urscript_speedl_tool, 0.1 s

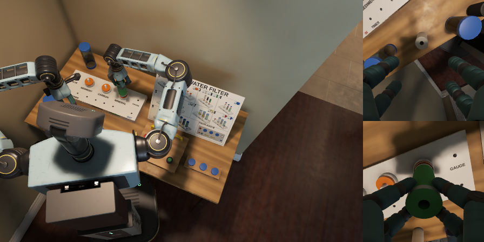R -209 1160 722, 0 100 0, 76 0 -65, 17, tips 19 -16 130, 19 18 130, -19 16 130, -19 -15 131. L -389 1012 536, 0 100 0, 57 0 -82, 60, tips 19 38 131, 19 -38 131, -19 -38 131, -19 38 131. Base. Camera 1322, 7 91 42, 100 -8 0

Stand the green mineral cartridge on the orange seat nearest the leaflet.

speedl(in_tool([0.002, -0.001, 0.004, 0.00, 0.00, 0.00]), a=5) # right
rq_move(250) # right
set_thumb([0.000, 0.000, 0.000]) # right
set_index([0.000, 0.000, 0.000]) # right
set_middle([0.000, 0.000, 0.000]) # right
set_ring([0.000, 0.000, 0.000]) # right
speedl(in_tool([0.000, 0.000, 0.000, 0.00, 0.00, 0.00]), a=5) # left
rq_move(118) # left
set_thumb([0.000, 0.000, 0.000]) # left
set_index([0.000, 0.000, 0.000]) # left
set_middle([0.000, 0.000, 0.000]) # left
set_ring([0.000, 0.000, 0.000]) # left
set_base([0.000, 0.000, 0.00])
